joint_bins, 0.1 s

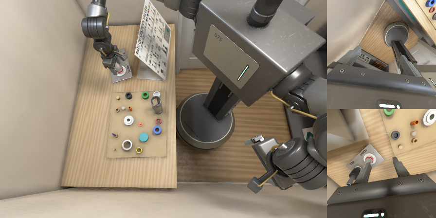R joints 107 61 -120 115 -74 1 9, 435 -428 216, 0 -1 -100, 73 68 0, 62. L joints -11 139 38 140 -58 48 160, 304 317 471, -11 0 -99, -23 -97 3, 110. Torso joints 816. Base. Camera 530 178 1045, -17 -29 -94, -79 62 -5

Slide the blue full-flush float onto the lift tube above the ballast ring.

121 116 131 129 131 125 141 143 128 128 128 128 128 128 128 255 128 128 128 128
